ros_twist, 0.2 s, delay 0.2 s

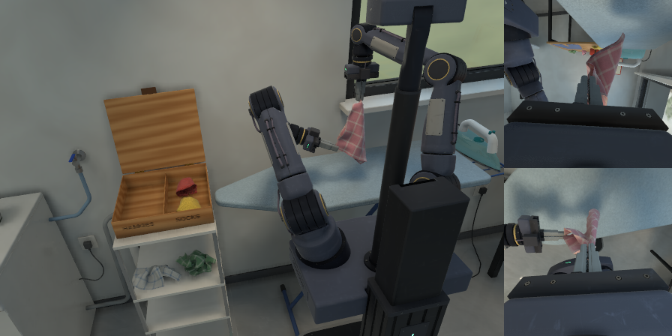R 466 -142 1237, -7 1 -100, -13 -99 0, 2. L 438 -45 1057, -35 -88 -33, 93 -37 -1, 2. Base. Camera -699 456 1745, 84 -13 -53, -19 -98 -7

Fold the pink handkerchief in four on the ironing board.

right_twist: {linear: {x: 0.022, y: -0.019, z: -0.020}, angular: {x: -0.01, y: -0.01, z: -0.34}}
right_gripper: {position: 0.000}
left_twist: {linear: {x: 0.028, y: 0.046, z: 0.023}, angular: {x: 0.40, y: -0.14, z: 0.18}}
left_gripper: {position: 0.004}
cmd_vel: {linear: {x: 0.000, y: 0.000}, angular: {z: 0.00}}
